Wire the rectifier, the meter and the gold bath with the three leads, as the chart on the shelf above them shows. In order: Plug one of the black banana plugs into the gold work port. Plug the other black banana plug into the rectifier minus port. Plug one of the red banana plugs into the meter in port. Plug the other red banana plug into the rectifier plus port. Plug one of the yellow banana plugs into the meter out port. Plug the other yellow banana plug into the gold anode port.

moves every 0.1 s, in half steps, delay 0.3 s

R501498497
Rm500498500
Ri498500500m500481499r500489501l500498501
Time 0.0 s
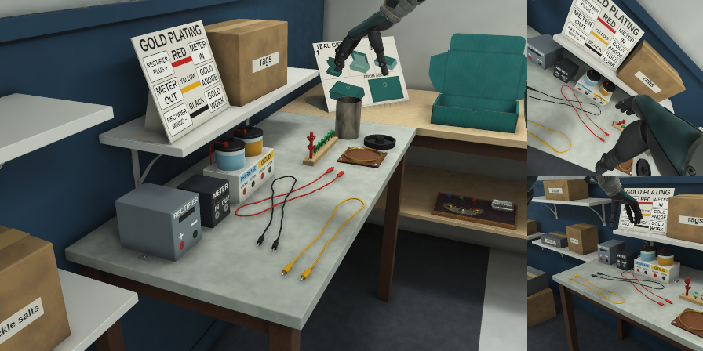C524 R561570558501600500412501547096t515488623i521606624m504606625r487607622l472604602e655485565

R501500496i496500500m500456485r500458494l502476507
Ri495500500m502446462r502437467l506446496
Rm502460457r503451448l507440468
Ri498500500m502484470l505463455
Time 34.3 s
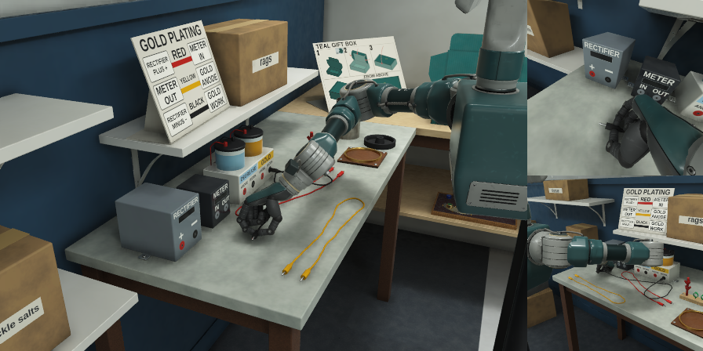C524 R496654503483590459408501540001t518535606i519556608m507544565r490541558l479540552e566596584

R487480494494562496500t500507497i501493496m500500499r500502499
R487480494494562496500t500508497i501492496
R486480490492560496500t500509496i501491495m500500499e451498441
R485482488492560496500e449474442
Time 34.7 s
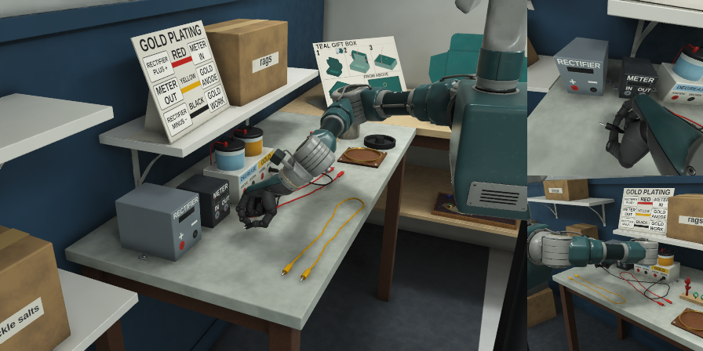C524 R493649502471588463428506569001t518535606i519556608m507545564r490542557l478541551e560599578

R484486486494560496500t501509495i502490494e445448435
R483490483494560494500e448440432
R482496479494560494500e451444424
R480504473492560496500e458456419
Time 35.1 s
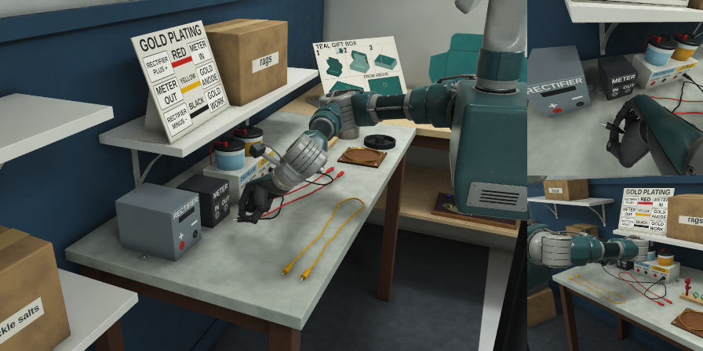C524 R489645501459587475469512594000t518535606i518556608m507545563r490543556l478541551e547595563

R476514464492560496500e464472413
R473524461492556496500e469488407
R464534466494550496500e477512413
R460534478495542498500e487532428
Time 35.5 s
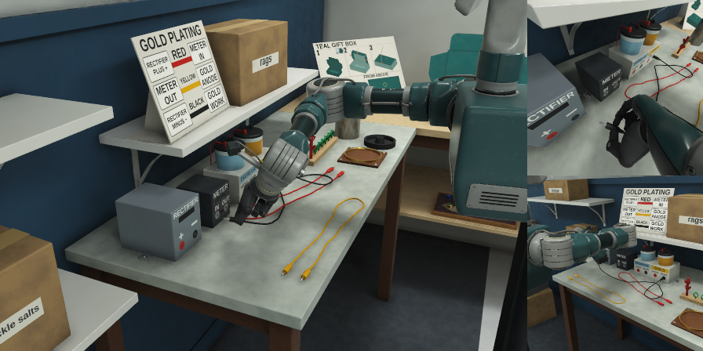C524 R484645497453588490511517598000t518535606i519556609m507545563r490543556l478541551e538585546

R466528493497526497500e496540455
R475520502497514499500e499534473
R487510505t501508496e500520489
R494504502t500505498i500493496
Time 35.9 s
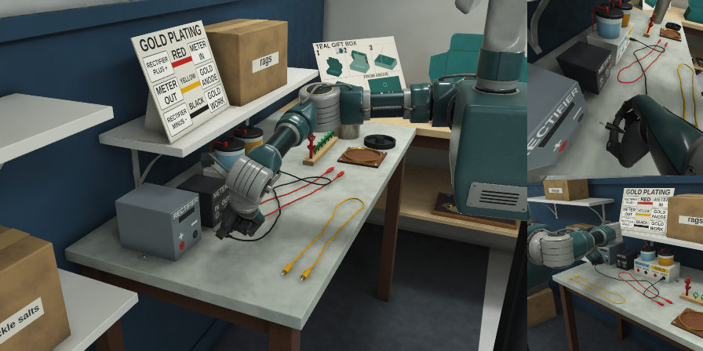C524 R478651492454589501541520589000t518535606i519556609m507545563r490543556l478541551e534588533

Rt500503499i500495497
hold
hold
Rm500500501
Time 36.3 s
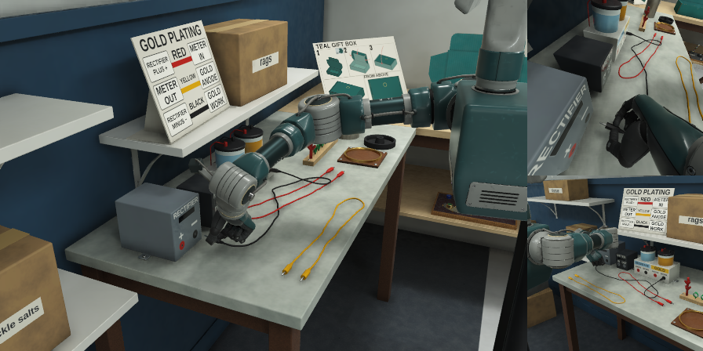C524 R474654493455589503547521586000t518535606i518556608m507545563r490543556l478541551e534593530

hold
hold
R496498506498496494500
R488498513493492488500
R482498515494494489500
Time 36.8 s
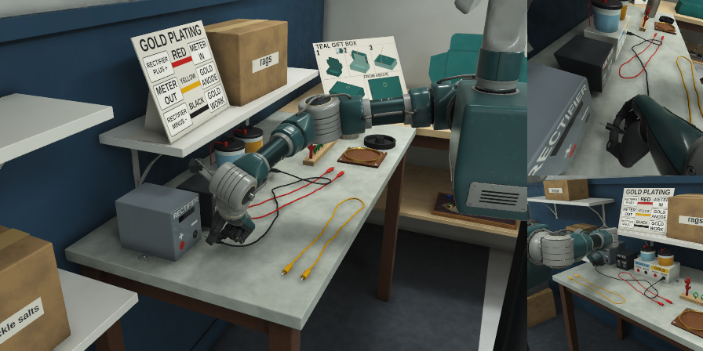C524 R474654493455589503547521586000t518535606i519556608m507545563r490543556l478541551e534593530

R481498511
R485498505
R487498505
R491500503
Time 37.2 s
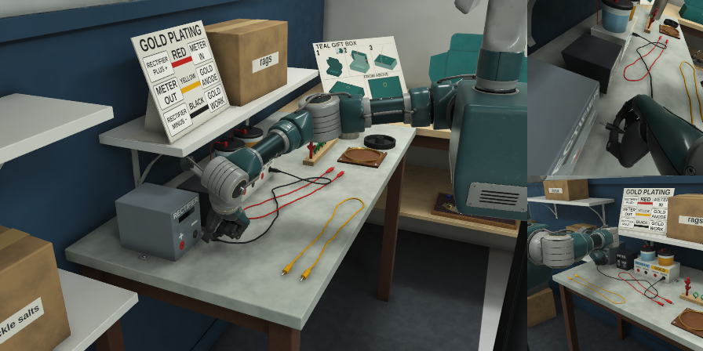C524 R470654496460592499545521587000t518535606i519556608m507545564r490543556l478541551e534592530

R492500503
hold
hold
R500498500
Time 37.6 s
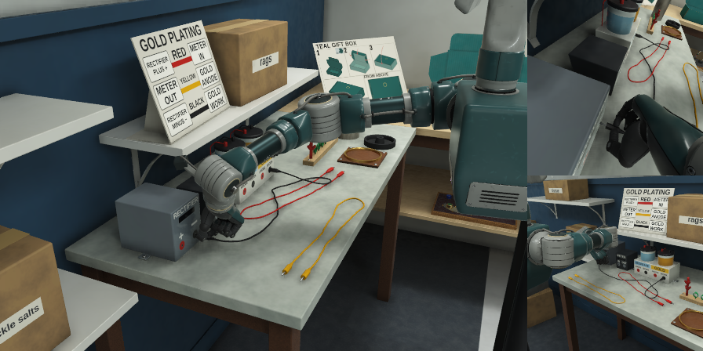C524 R468654497460592499545521587000t518535606i519556608m507545564r490543556l478541551e534592529

hold
hold
Rt501505498i501494497
Rt501506497i501493496m500500499
Rt501507497
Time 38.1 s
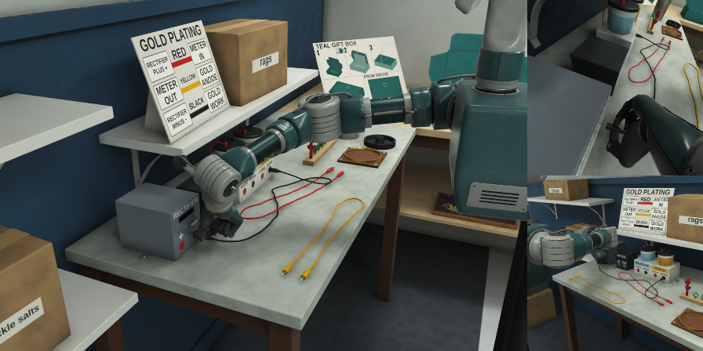C524 R468654497460592499545521587000t518535606i519556608m507545564r490543556l478541551e534591529

Rt501510495i502490494
R499498498t503516491i504484489m500500501r500500501l500500501
R497496499t503521487i505480485
R494496500t503521486i505480484r500500499
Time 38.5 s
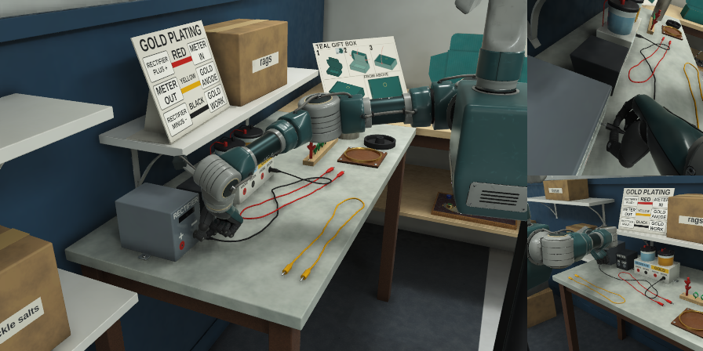C524 R468654497460592499545521587000t518535606i518556608m507545563r490543556l478541551e534591529

R492496503t503522486i505479483m500500499r500500499l500500499
R491496503
R489496504
R489496504
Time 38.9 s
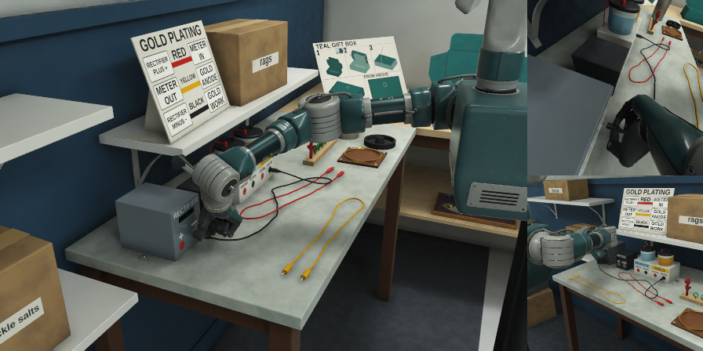C524 R467653497460592499545521587000t518536606i518556609m507545563r490543556l478541552e534591528

R486496507
R484498508
R484498508
R482496509
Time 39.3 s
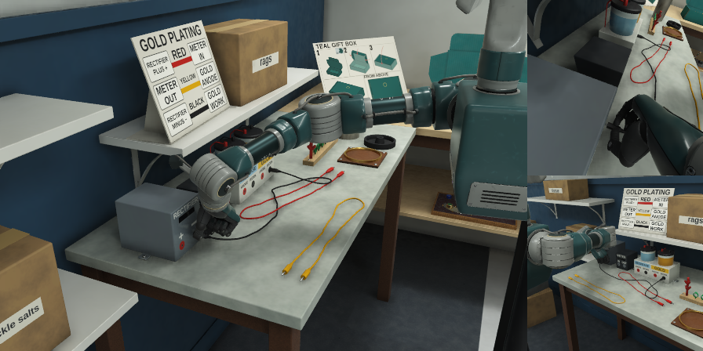C524 R466653497461592498545521587000t517537606i518556609m507545563r490543556l478541551e534591527

R482496509t506520487
R485496505
R484496508
hold
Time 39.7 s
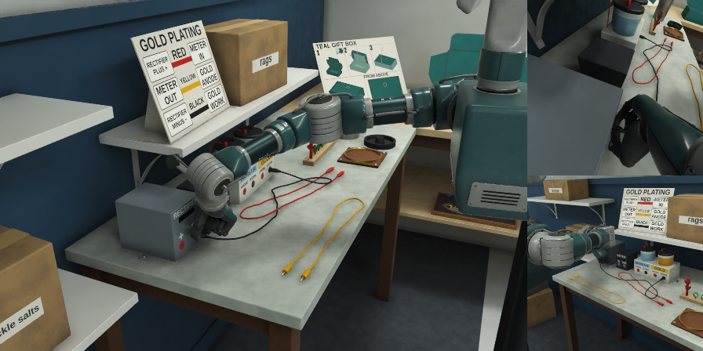C524 R464653498461592498545521587000t515537606i518557609m507545563r490543556l478541551e534591526

hold
hold
R493496505
R503496501
R508496497
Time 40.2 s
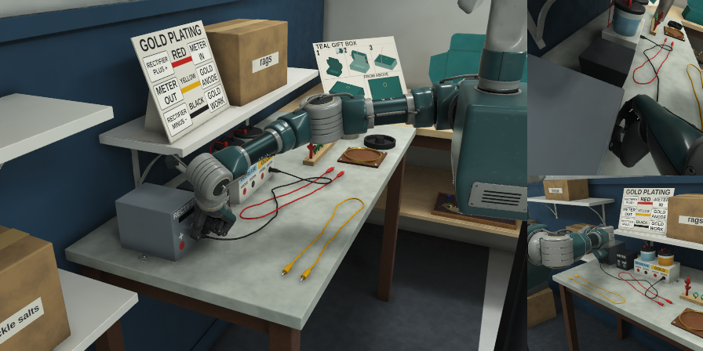C524 R464654498461592498545521587000t515537605i518557609m507545563r490543556l478541551e534591526

R511496496
Rt504520486i505478483
hold
hold
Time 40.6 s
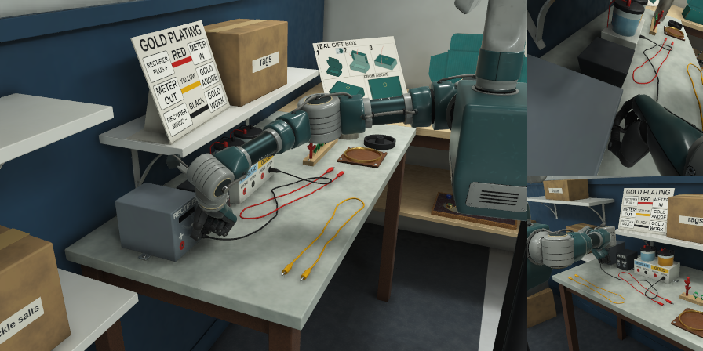C524 R464654498460592499545521587000t516537606i519556609m507545563r490543556l478541551e534591527

R504498499 B500500500
hold
hold
hold
R502498499
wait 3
Rt502515490i503484489
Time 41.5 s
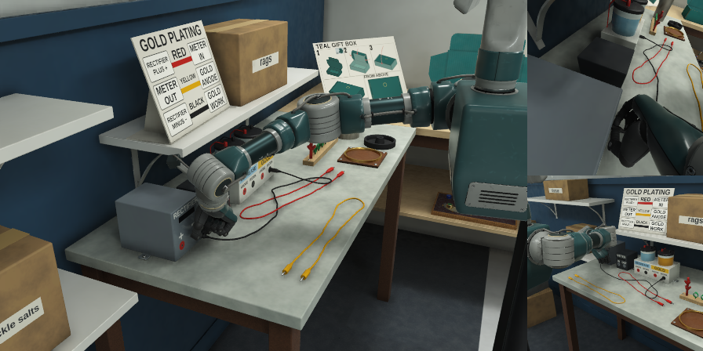C524 R464654498460592499545521587000t516537606i519556609m507545563r490543556l478541551e534591528

Rt501505498i501495498
Rt500499500i500501500
Rt500498500
Rt500498500i499502500
Rt500497500i499502500
Rt500494500i499507499m500499502r500499502l500500501
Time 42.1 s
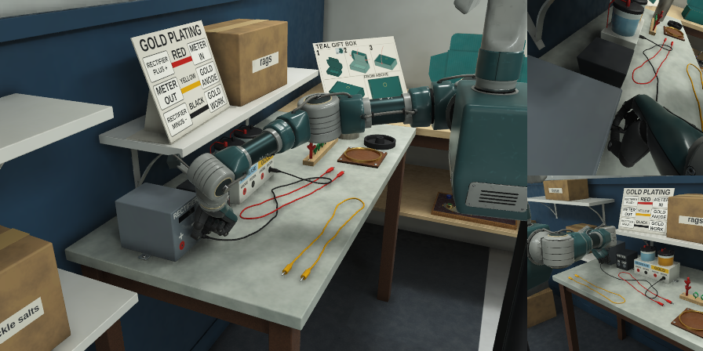C524 R465653498460592499545521587000t516536606i519557610m507545563r490543556l478541551e534591528

Rt501496500i500506498m500499506l501499504
R502500499i500503499r500498506l501499503
Rt501500500m500500506r500499504l501498505
R504498499i500499500m500500506l500500503
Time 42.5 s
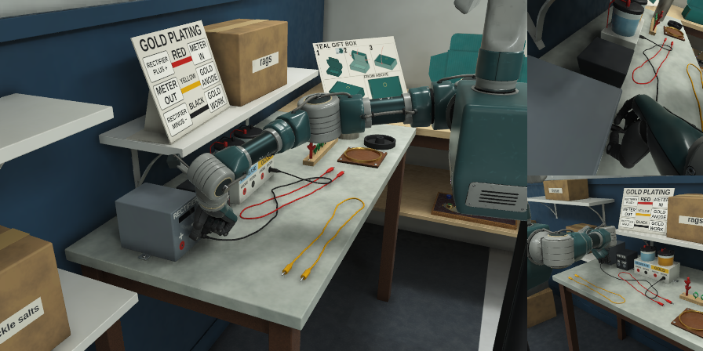C524 R464653498460592499545521587008t516530606i518563608m507544565r490542558l478541552e534591527

R509488497r500500502l500500503
R514478493r500500502
R518466491m500500501r500500502l500500502
R524462496r500500502
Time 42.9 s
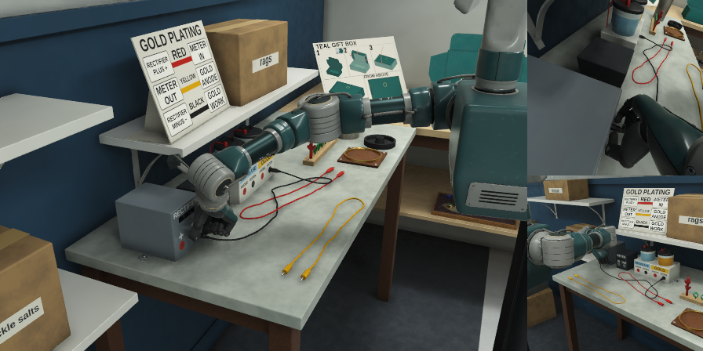C524 R465653498460592499545521587008t517530606i518564608m507543572r490541562l478540557e534591528

R531470514501510497500r500500502
R540482541503522497500l501499501
R551484565503532497500r500499501e508476552
R563480581504540494500e513450565
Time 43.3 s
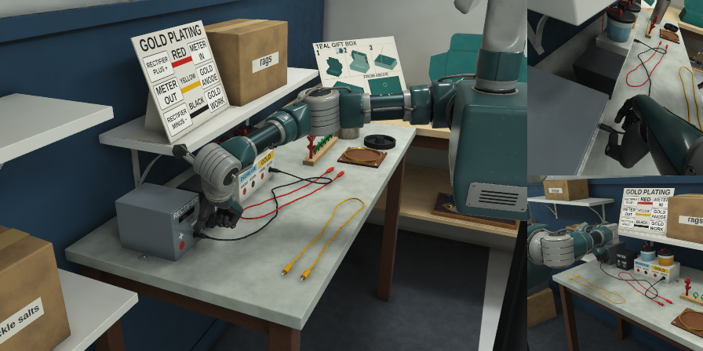C524 R469647497460592499545521587008t517530606i518563608m507543574r490541564l478540559e534588530

R570478589504544494500
R573480591504546494500
R571484591504548492500
R571490591504548492500
